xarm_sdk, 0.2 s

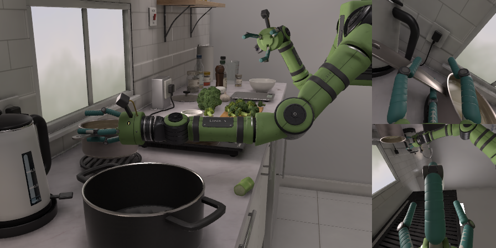R 383 -66 333, 24 97 -7, -92 20 -35, 102. L 743 460 150, 98 19 -2, 12 -54 84, 65. Camera 229 1280 422, 28 -92 -27, -96 -29 0
right.set_servo_cartesian([382.9, -65.5, 332.6, -101.8, 69.4, -25.2])
right.set_gripper_position(850)
left.set_servo_cartesian([742.5, 459.7, 150.3, 91.6, -33.3, 99.9])
left.set_gripper_position(542)

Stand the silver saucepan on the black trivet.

right.set_servo_cartesian([379.6, -67.2, 333.7, -101.3, 69.2, -24.7])
left.set_servo_cartesian([742.2, 460.7, 138.3, 91.1, -29.8, 100.1])
left.set_gripper_position(511)
